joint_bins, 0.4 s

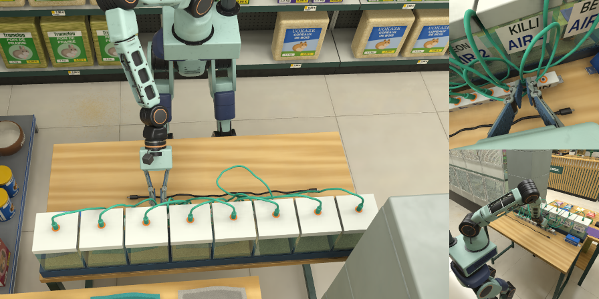R joints 50 54 39 112 21 -20 -57, 651 -139 864, 70 0 -72, 0 -100 0, 12. Torso joints 373. Camera 1407 -89 2280, -56 10 -82, 9 99 6

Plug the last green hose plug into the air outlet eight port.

130 130 130 128 124 126 128 45 128
